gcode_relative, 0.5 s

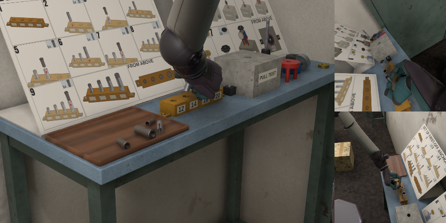R 533 -272 63, 72 -50 -48, -67 -67 -31, 3, tips 18 34 106, 18 58 107, 7 45 66, -10 42 58, -22 41 53. Camera 87 649 364, 45 -82 -34, -88 -48 0

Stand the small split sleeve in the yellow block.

G91 G1 X3.0 Y0.3 Z-9.4 A-2.5 B-2.1 C-0.5 S0.0
